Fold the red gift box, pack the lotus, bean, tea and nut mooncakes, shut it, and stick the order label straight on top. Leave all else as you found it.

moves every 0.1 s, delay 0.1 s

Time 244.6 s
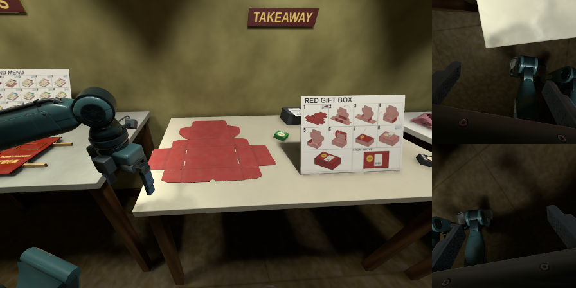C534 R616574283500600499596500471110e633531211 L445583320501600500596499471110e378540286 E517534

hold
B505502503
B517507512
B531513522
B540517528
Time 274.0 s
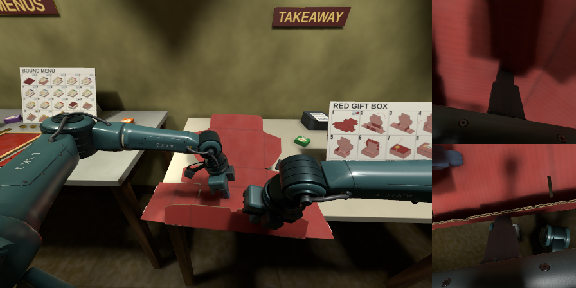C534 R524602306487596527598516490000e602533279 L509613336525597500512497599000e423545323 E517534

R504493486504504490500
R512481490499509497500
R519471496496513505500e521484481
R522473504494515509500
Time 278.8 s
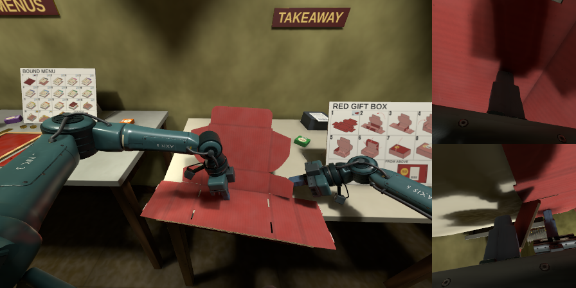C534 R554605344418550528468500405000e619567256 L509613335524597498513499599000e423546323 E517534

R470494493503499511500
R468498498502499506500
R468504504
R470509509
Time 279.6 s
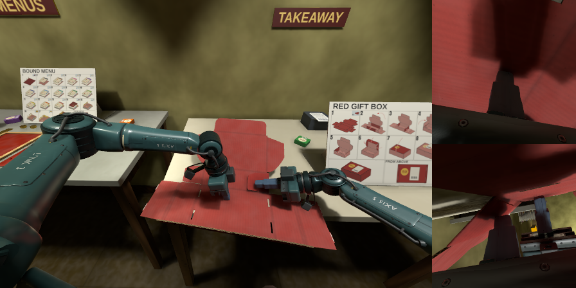C534 R532608346412537528470501405000e610575263 L509613335524597498513499599000e423546324 E517534

hold
hold
hold
R512492485499504500500
R525484470499506500500e534483465
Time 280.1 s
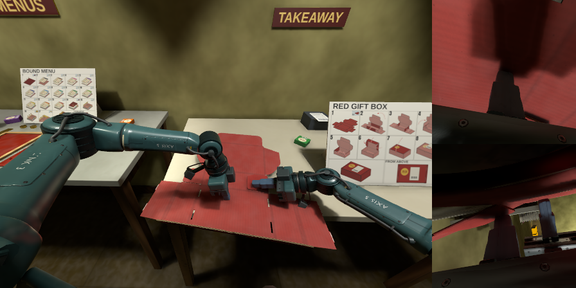C534 R531608346412537529469500405000e613574261 L509613335524597498513499599000e423546323 E517534

R539484470
R545491477500499499500
R546498474499494498500
R543501466499490497500
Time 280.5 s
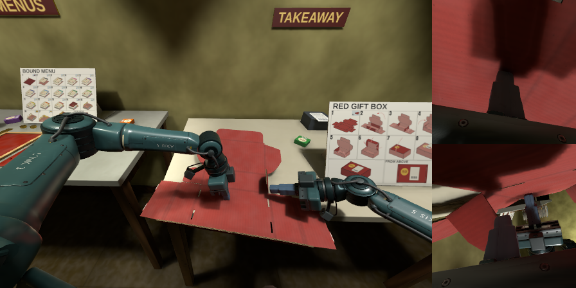C534 R548603333413538532466501406000e624568246 L509613335524597498512499599000e423546323 E517534

R536503461499488496500
R529504457499489497500
R518507454499492498500
R507509452499495498500
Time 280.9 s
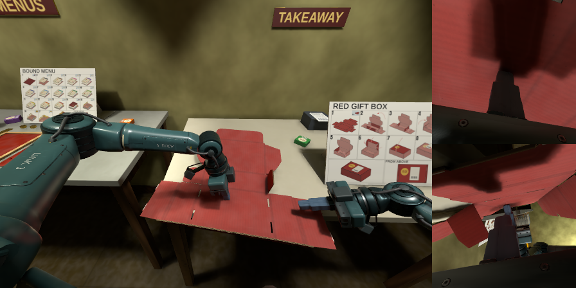C534 R562604316411543518480501402000e630565233 L509613335524597498512499599000e423546323 E517534

R497510450499497499500e509487463
R491511450e507486463
R486511454
R481510463
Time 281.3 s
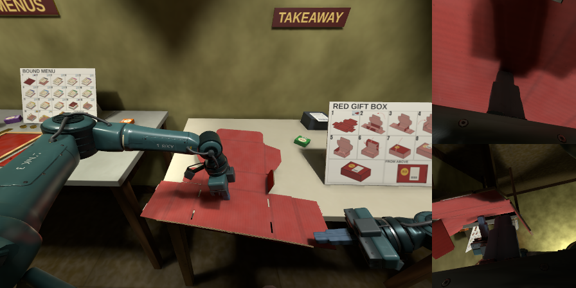C534 R560608295411544515483500401000e633560218 L509613335524597498512499599000e423546323 E517534

R477508485
R476505507
R485500523500499501500
R497495531500500502500
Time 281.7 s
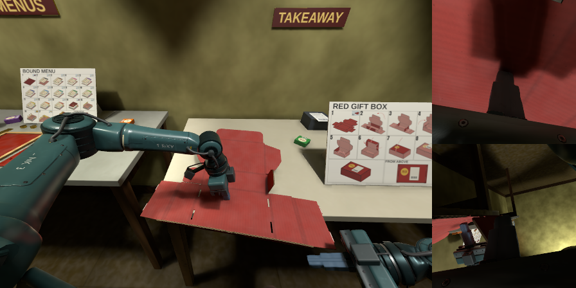C534 R551610290411544515484500401000e632563220 L509613335524597498512499599000e423546323 E517534

R500492534500500503500
R496492533500500503500
R488493532501501503500
R482495529501501503500e492507528
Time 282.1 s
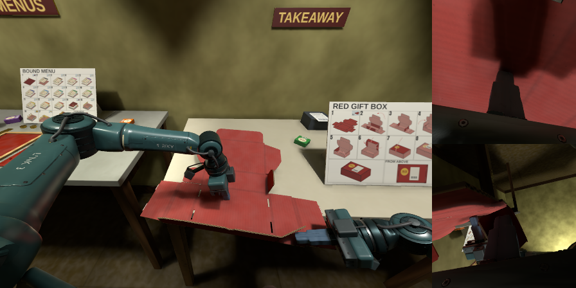C534 R549607304410540515484500401000e629567231 L509613335524597498512499599000e423546323 E517534

R476498523500500502500
R472500517500499501500
R468504508500497501500
R467506500500496500500
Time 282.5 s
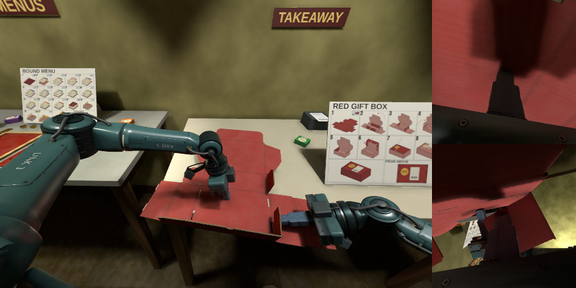C534 R538606312408538514485500401000e625570242 L509613335524597498512499599000e423546323 E517534

R468509491500495500500
R473510486500495500500
R484508490
hold
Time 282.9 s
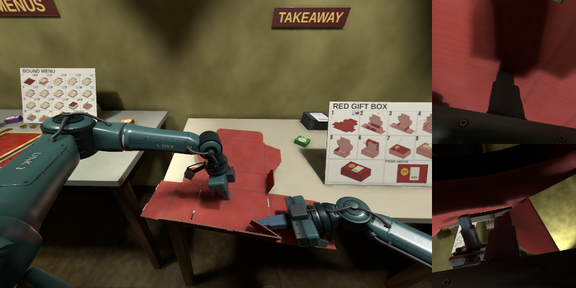C534 R526609308408538507492500400000e622573246 L509613335524597498512499599000e423546323 E517534

hold
R500501501
R503500502
R519495510500503500500
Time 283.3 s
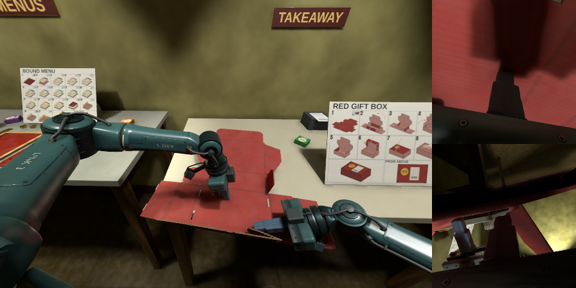C534 R525609308408537507492500400000e622573246 L509613335524597498512499599000e423546323 E517534

R538489519500506500500 L500511499
R547485518500507500500 L498503500499500499500
R545482513500505500500 L494491500499500498500
R535477513499502498500 L488471502499500496500
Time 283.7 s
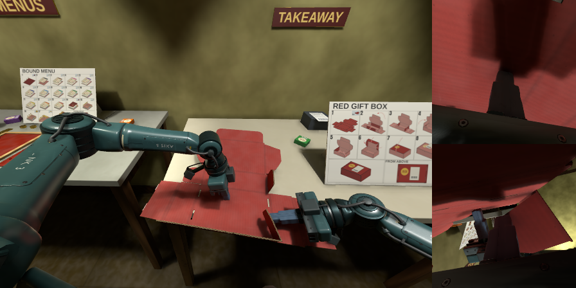C534 R540604313408538515484500401000e626569239 L508613334525597497512500599000e421545322 E517534

R523473515499500494500e504479507 L484455504499500494500
R508476513498500489500e502475514 L479456508499500493500
R497482508497500484500 L474466512498501491500
R491484506497501482500 L467480518498501487500
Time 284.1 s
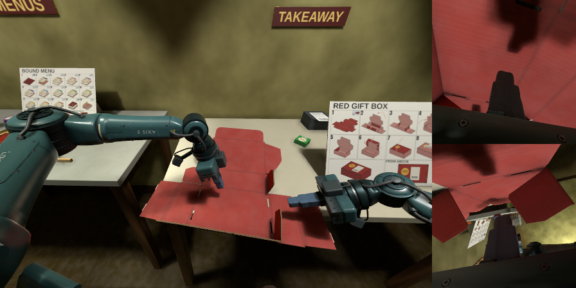C534 R548595319413548514484500401000e627559244 L501596336533594496513500599000e408541317 E517534

R490484506497501481500 L460492523498501484500
R488486506497500481500 L456499527498501483500
R487489506496500481500 L456502529497501483500
R482495505496500482500 L458504529498501483500
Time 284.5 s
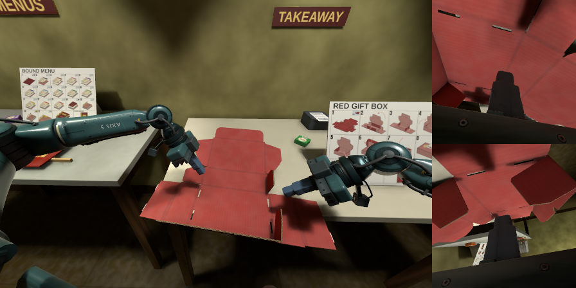C534 R544588321430571512484501401000e624548254 L484593346554584492514500599000e393546305 E517534

R476500506497500481500 L461506530498501483500
R471505506497500481500 L471511532498501483500e499511498
R469508506497501482500 L485517535498501484500e511514509
R470513505497501483500e464480536 L499525538498501484500e525521521
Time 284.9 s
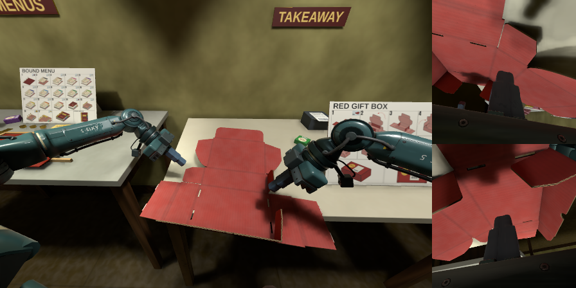C534 R534589323453588508484500401000e613539270 L470596360573567488515501599000e392552304 E517534

R474518505497500485500 L509528539498501485500
R479526504498500488500 L512528536498500487500
R484533503499500491500 L510523529499500490500
R490540501499500494500 L506513516500500495500
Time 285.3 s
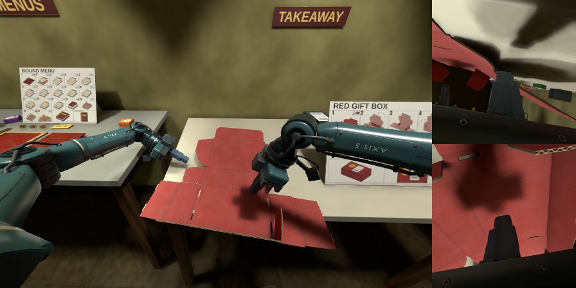C534 R523598325472596505483500401000e599537280 L473606375586550485517501599000e408562314 E517534

R494543501499500497500
R498529500
R499511499 L500500500
L500500500500500500500
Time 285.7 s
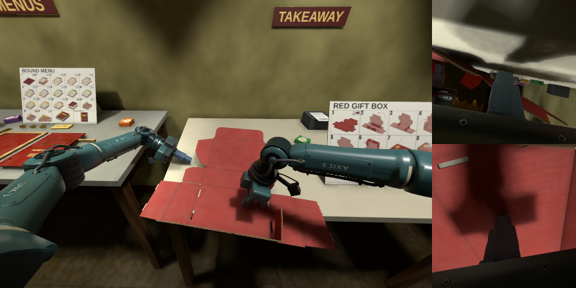C534 R521612325476597504483500401000e596542283 L474608378587547485517500599000e410563315 E517534

R500500500
R500501500 L502501500500500499500
R500507500 L512504497499500496500
R500513499 L523507494499500493500
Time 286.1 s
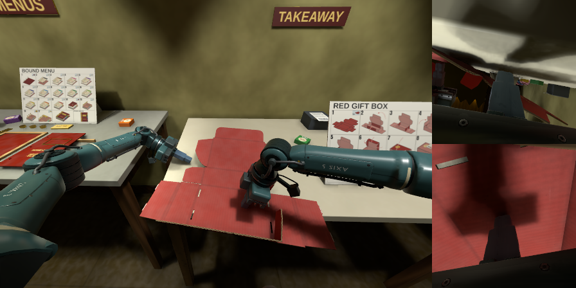C534 R521612325476597504483500401000e596543283 L475608378588546485517500599000e411565315 E517534

R500514499 L530505494499500494500
R500514499500500499500 L529500495500500496500
L527494497501499497500
L522489499503498497500
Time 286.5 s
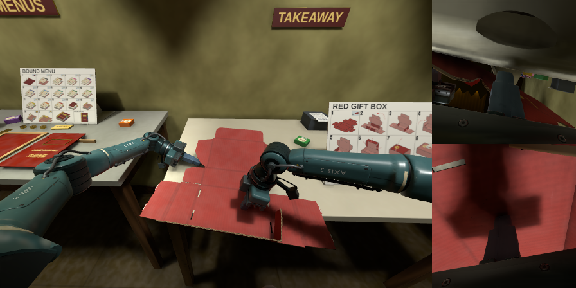C534 R521614326476597505483501401000e596544284 L487609375591539485517499599000e414568316 E517534

L514479499507498498500
L509471495510498498500
R499514497 L504468487513500498500
L499470480514501497500
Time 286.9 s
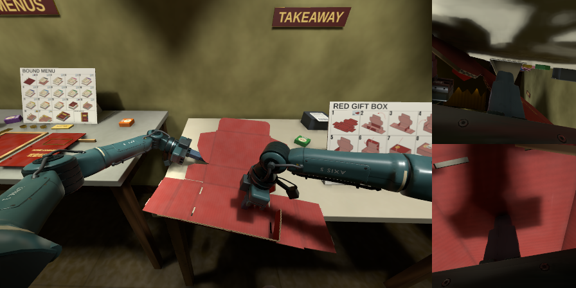C534 R521614326476597506483502401000e596544283 L491600373592537492514488598000e405564312 E517534

L496474475515501497500e468487480
L496478472515502498500
L496484470514502498500
L496490471513502498500
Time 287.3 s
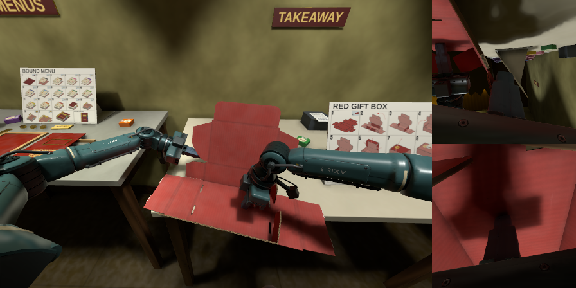C534 R521614326477597506483502401000e596543283 L490590362593536498515466593000e392560303 E517534

L498494480508501498500
L501498493
L505504513494500501500
L507510529486500502500
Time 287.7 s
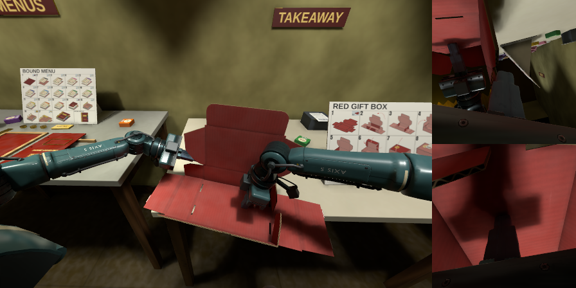C534 R521613326477597506483502401000e596543283 L488589356594534501514457589000e390559300 E517534

L508516536483499502500
L508520534482499502500
L506525531483498503500
L502528527484497503500
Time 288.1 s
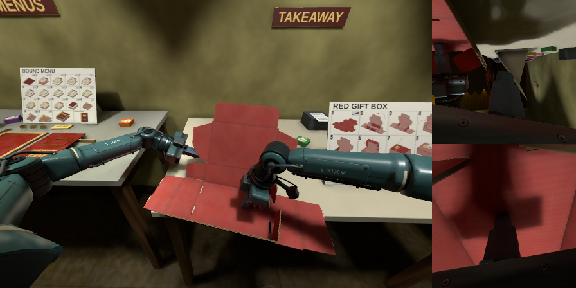C534 R521614326477597506483502401000e596543283 L491596370593536493515480597000e404564311 E517534

L485526518488496504500
L465520510492494505500e494497498
L454514505496493506500
L453512501497493506500
